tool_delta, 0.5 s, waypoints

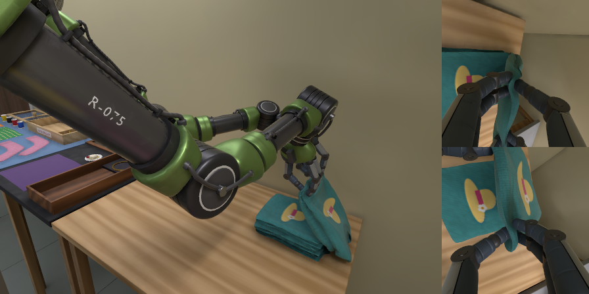R 246 364 611, 36 93 -6, 73 -32 -60, 2, tips 0 -14 144, 12 4 147, -12 5 148. L 311 364 713, 49 83 -27, 73 -56 -40, 1, tips 0 6 145, 12 -12 147, -12 -12 146. Base. Camera 557, 1 38 93, 100 -3 0

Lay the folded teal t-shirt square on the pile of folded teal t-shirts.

R481397533480501499498t500523489i500481490m500479488 L505392508492500500499t500476485i500522490m500519491 B500500500
